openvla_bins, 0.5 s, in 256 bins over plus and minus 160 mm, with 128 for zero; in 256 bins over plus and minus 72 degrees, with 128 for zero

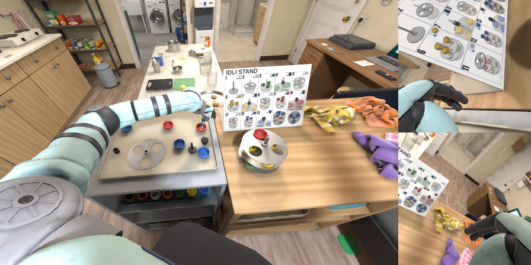R 477 -69 111, 2 67 75, 37 -70 61, 81, tips 13 -10 103, 18 89 104, 3 89 105. L 44 -53 712, 3 67 74, -64 58 -50, 72, tips 12 3 104, 20 -82 106, 5 -82 105. Base. Head 22 45. Camera 578, -2 -67 -74

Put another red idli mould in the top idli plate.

128 128 128 128 128 128 255 128 128 128 128 128 128 128 128 128 102 123 143 128 128 128 226 128 128 128 128 128 128 128 128 128 128 128 128 128 128
